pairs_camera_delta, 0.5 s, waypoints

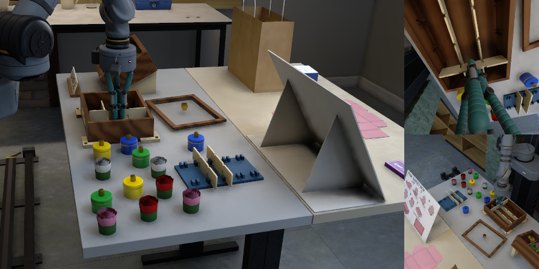R -242 -61 1445, -6 90 42, 68 -27 68, 9. Base. Camera 1435, 5 -90 -42

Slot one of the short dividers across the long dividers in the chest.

position x=-1 y=+25 z=+12 rotation rx=+0.1 ry=+0.0 rz=-0.1 grip=-9
